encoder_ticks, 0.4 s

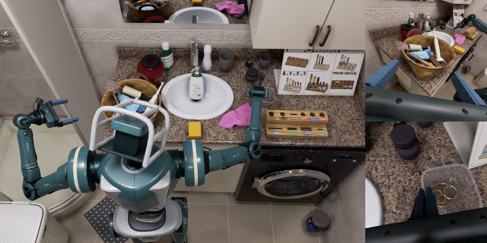R joints 31 53 -7 69 -136 65 -2, 569 -600 941, 58 -21 -79, -22 -97 10, 2. L joints -1 50 37 116 -69 86 -41, 387 330 1133, 48 -79 -38, -86 -51 -4, 110. Torso joints 430. Base. Camera -477 -161 2327, 54 -2 -84, -6 -100 -2
2401,2646,1973,2831,500,2788,2027,2,2038,2614,2472,3372,1265,3023,1579,110,430,0,0,2048

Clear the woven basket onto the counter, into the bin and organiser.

2396,2639,1970,2818,499,2770,2022,4,2038,2614,2471,3373,1265,3022,1580,110,430,0,0,2048
